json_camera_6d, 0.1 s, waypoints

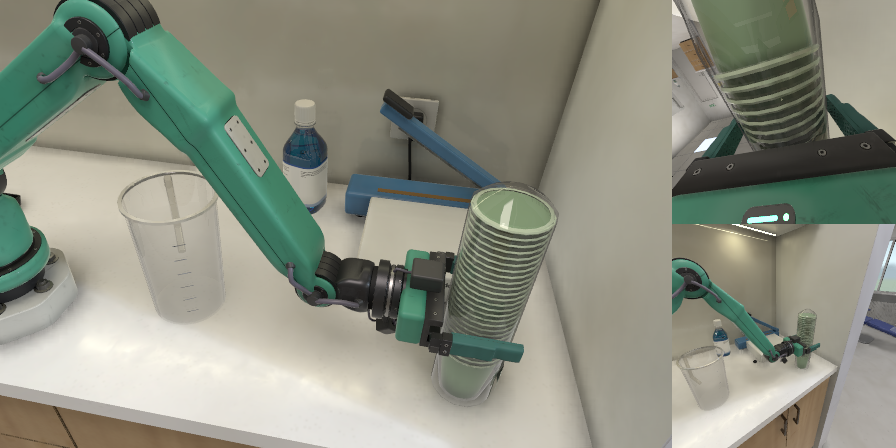R 196 98 555, 98 15 -14, 20 -61 77, 110. Camera 553, 3 -80 -59
{"arm": {"position": [0.196, 0.098, 0.555], "rotation": [-0.026, 0.783, 0.622, 0.201, -0.605, 0.770], "gripper": 0.110}}

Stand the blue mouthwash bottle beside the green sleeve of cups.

{"arm": {"position": [0.178, 0.087, 0.550], "rotation": [-0.031, 0.783, 0.622, 0.201, -0.604, 0.771], "gripper": 0.110}}
